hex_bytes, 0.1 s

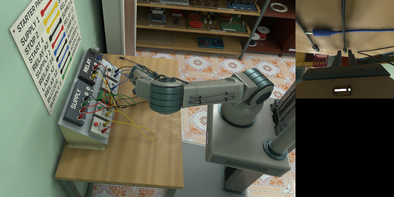R 119 870 823, 56 70 44, -62 -1 79, 21. Base. Camera 1692, 4 77 64, 100 -6 0

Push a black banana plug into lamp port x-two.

813800813800800800CE9800800800
